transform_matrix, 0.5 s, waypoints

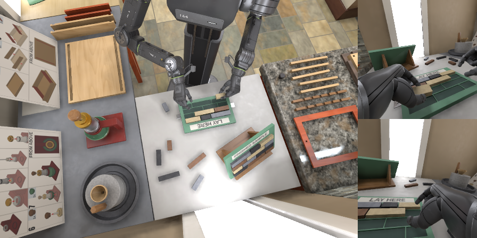R 387 49 71, 19 58 -79, 97 2 24, 20, tips 13 17 105, 13 62 105, 5 36 62, -8 34 55, -18 33 50. L 292 187 65, 45 -46 -76, -86 -46 -23, 9, tips 13 -24 104, 13 -54 105, 6 -37 53, -8 -34 48, -18 -34 44. Base. Camera 718 96 938, -27 -8 -96, -29 96 0
right matrix: -0.154 0.970 0.186 0.387 0.816 0.019 0.578 0.049 0.557 0.241 -0.795 0.071; gripper: 0.020; thumb: 0.013 0.017 0.105; index: 0.013 0.062 0.105; middle: 0.005 0.036 0.062; ring: -0.008 0.034 0.055; little: -0.018 0.033 0.050
left matrix: 0.239 -0.859 0.452 0.292 -0.759 -0.455 -0.465 0.187 0.605 -0.232 -0.762 0.065; gripper: 0.009; thumb: 0.013 -0.024 0.104; index: 0.013 -0.054 0.105; middle: 0.006 -0.037 0.053; ring: -0.008 -0.034 0.048; little: -0.018 -0.034 0.044
base: 0.000 0.000 0.000

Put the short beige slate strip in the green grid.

right matrix: 0.384 0.823 0.420 0.390 0.664 -0.562 0.493 -0.067 0.641 0.090 -0.762 0.062; gripper: 0.019; index: 0.012 0.061 0.106; little: -0.018 0.033 0.049
left matrix: 0.214 -0.826 0.522 0.310 -0.795 -0.457 -0.398 0.211 0.567 -0.330 -0.754 0.049; gripper: 0.000; thumb: 0.014 -0.035 0.101; index: 0.015 -0.042 0.102; middle: 0.006 -0.038 0.052; ring: -0.009 -0.034 0.048; little: -0.018 -0.035 0.043
